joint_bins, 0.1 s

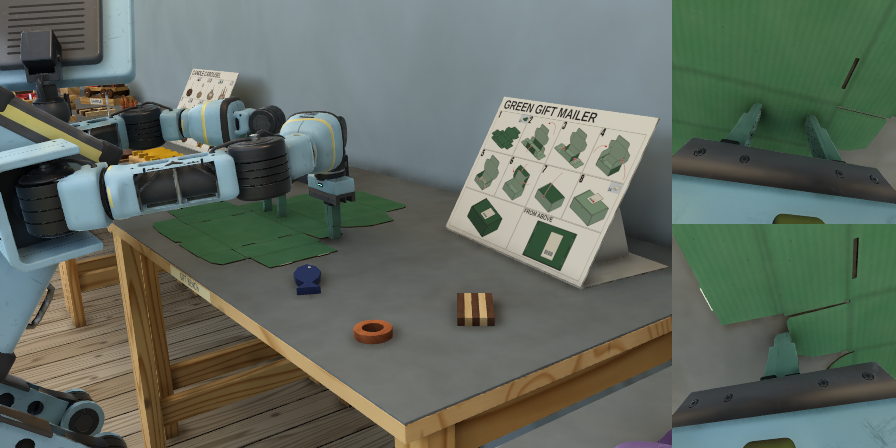R joints 131 30 -94 72 -86 90 -136, 640 -205 17, 1 0 -100, 2 100 0, 0. L joints 130 10 -93 59 95 -90 49, 641 63 15, 0 0 -100, 0 100 0, 60. Torso joints 260. Base. Camera -156 -1509 473, 50 82 -28, 84 -54 -6

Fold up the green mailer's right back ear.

132 126 127 127 131 130 129 1 128 128 128 128 128 128 128 140 128 128 128 128
